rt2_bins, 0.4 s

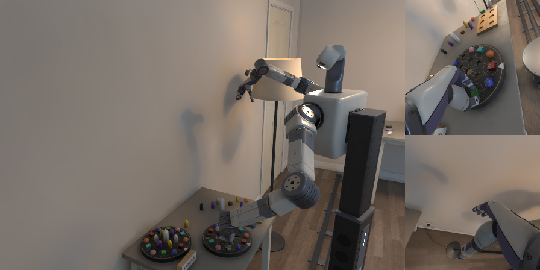R 606 -54 572, 0 0 -100, 100 0 0, 96, tips 15 -12 123, 21 106 124, 4 106 125, -13 107 122, -28 104 102. L 210 496 34, 0 1 -100, -76 65 0, 6, tips 15 -32 124, 15 -61 125, 6 -45 63, -10 -43 56, -22 -42 51. Camera -528 1269 886, 72 -62 -30, -66 -75 -2

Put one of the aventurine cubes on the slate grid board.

0 128 128 128 128 128 128 0 128 128 128 128 128 128 128 128 128 128 128 128 128 128 128 128 128 128 128 128 128 233 127 140 131 126 116 131 128 128 128 128 128 128 128 128 128
